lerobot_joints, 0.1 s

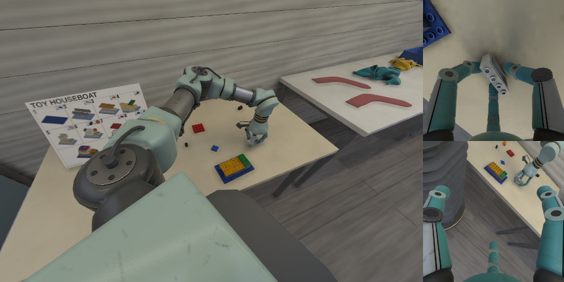R joints 47 58 -22 118 -89 100 -157, 385 -188 275, -4 82 -56, 100 3 -2, 142, tips 0 -82 147, 71 41 147, -71 41 147. L joints 88 40 -107 83 -114 85 99, 556 274 24, 0 0 -100, 16 99 0, 38, tips 0 27 146, 23 -13 147, -23 -13 147. Torso joints 283. Base. Camera 78 58 576, 44 49 -75, 75 -67 0
{"right_j1.pos": 47.1, "right_j2.pos": 58.4, "right_j3.pos": -21.6, "right_j4.pos": 118.2, "right_j5.pos": -89.2, "right_j6.pos": 99.7, "right_j7.pos": -156.6, "right_grip.pos": 100, "right_thumb_x.pos": 0.0, "right_thumb_y.pos": -81.8, "right_thumb_z.pos": 146.7, "right_index_x.pos": 70.7, "right_index_y.pos": 40.8, "right_index_z.pos": 146.7, "right_middle_x.pos": -70.7, "right_middle_y.pos": 40.8, "right_middle_z.pos": 146.7, "left_j1.pos": 87.9, "left_j2.pos": 40.3, "left_j3.pos": -106.6, "left_j4.pos": 82.7, "left_j5.pos": -114.1, "left_j6.pos": 85.2, "left_j7.pos": 98.9, "left_grip.pos": 27, "left_thumb_x.pos": 0.0, "left_thumb_y.pos": 27.3, "left_thumb_z.pos": 146.2, "left_index_x.pos": 23.3, "left_index_y.pos": -13.3, "left_index_z.pos": 146.6, "left_middle_x.pos": -23.3, "left_middle_y.pos": -13.4, "left_middle_z.pos": 146.7, "t1.pos": 283.1, "forward.pos": 0.0, "left.pos": 0.0, "turn_left.pos": 0.0}

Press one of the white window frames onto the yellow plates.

{"right_j1.pos": 47.1, "right_j2.pos": 58.4, "right_j3.pos": -21.6, "right_j4.pos": 118.2, "right_j5.pos": -89.2, "right_j6.pos": 99.6, "right_j7.pos": -156.6, "right_grip.pos": 100, "right_thumb_x.pos": 0.0, "right_thumb_y.pos": -81.8, "right_thumb_z.pos": 146.7, "right_index_x.pos": 70.7, "right_index_y.pos": 40.8, "right_index_z.pos": 146.8, "right_middle_x.pos": -70.7, "right_middle_y.pos": 40.8, "right_middle_z.pos": 146.8, "left_j1.pos": 87.8, "left_j2.pos": 40.4, "left_j3.pos": -106.5, "left_j4.pos": 82.8, "left_j5.pos": -114.2, "left_j6.pos": 85.1, "left_j7.pos": 99.0, "left_grip.pos": 22, "left_thumb_x.pos": 0.0, "left_thumb_y.pos": 23.8, "left_thumb_z.pos": 146.2, "left_index_x.pos": 19.3, "left_index_y.pos": -11.3, "left_index_z.pos": 146.6, "left_middle_x.pos": -19.3, "left_middle_y.pos": -11.4, "left_middle_z.pos": 146.7, "t1.pos": 283.1, "forward.pos": 0.1, "left.pos": -0.1, "turn_left.pos": 0.0}
